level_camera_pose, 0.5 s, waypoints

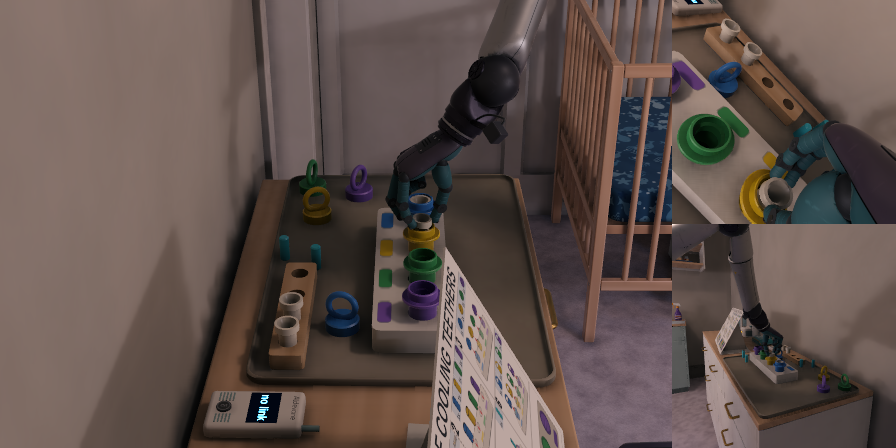R 105 739 1347, 0 100 0, -99 0 -17, 22, tips 14 26 124, 24 63 125, 6 63 125, -10 43 56, -22 42 51. Base. Camera 839, -2 48 87, 100 4 0
R526685587500600500401500483022t500500500i500500500m500500500r500500500l500500500 B500500500

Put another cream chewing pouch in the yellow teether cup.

R526683586500600500402500482041t501488500i500515500m500514500r500499502l501499500
